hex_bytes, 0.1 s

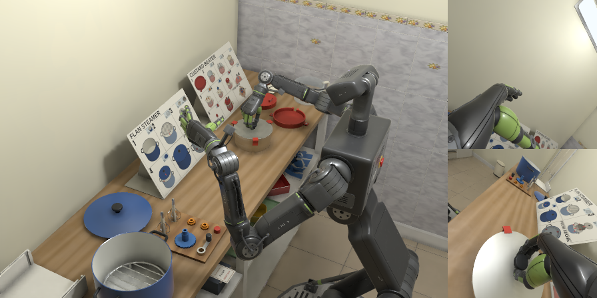R 143 1307 2021, 1 100 0, -66 1 -75, 17, tips 15 28 124, 23 63 125, 6 56 125, -10 40 60, -21 39 54. L -56 900 1451, 14 0 99, 96 24 -13, 96, tips 15 12 123, 21 -106 124, 4 -106 125, -13 -107 122, -28 -104 102. Base. Camera 1400, 1 58 81, 100 -1 0

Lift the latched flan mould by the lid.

8048097CB800800800FB5800800800800800800800800800800800800800800800800800800800800800000800800800800800800800800800800800800800800800800800800
